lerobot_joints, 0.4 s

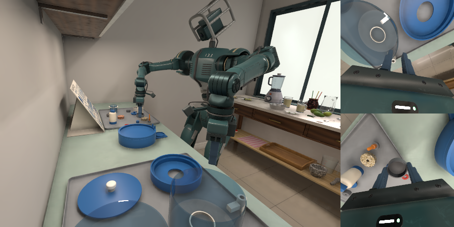R joints 76 48 -98 105 -104 76 -89, 427 -207 81, 0 -1 -100, 52 85 -1, 51. L joints 97 48 -121 47 -68 75 -61, 558 493 160, 0 0 -100, -82 -57 0, 25. Torso joints 429. Base. Camera 920 743 407, -59 -75 -28, -79 60 6
{"right_j1.pos": 76.2, "right_j2.pos": 48.0, "right_j3.pos": -97.6, "right_j4.pos": 105.4, "right_j5.pos": -104.2, "right_j6.pos": 75.9, "right_j7.pos": -88.6, "right_grip.pos": 46, "left_j1.pos": 97.0, "left_j2.pos": 48.0, "left_j3.pos": -121.4, "left_j4.pos": 47.1, "left_j5.pos": -68.2, "left_j6.pos": 74.6, "left_j7.pos": -60.6, "left_grip.pos": 23, "t1.pos": 429.3, "forward.pos": 0.0, "left.pos": 0.0, "turn_left.pos": 0.0}

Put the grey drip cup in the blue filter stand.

{"right_j1.pos": 78.2, "right_j2.pos": 34.1, "right_j3.pos": -96.5, "right_j4.pos": 104.8, "right_j5.pos": -103.0, "right_j6.pos": 80.1, "right_j7.pos": -78.8, "right_grip.pos": 37, "left_j1.pos": 96.9, "left_j2.pos": 48.0, "left_j3.pos": -121.4, "left_j4.pos": 47.0, "left_j5.pos": -68.1, "left_j6.pos": 74.5, "left_j7.pos": -60.6, "left_grip.pos": 23, "t1.pos": 430.1, "forward.pos": 0.0, "left.pos": 0.0, "turn_left.pos": 0.0}
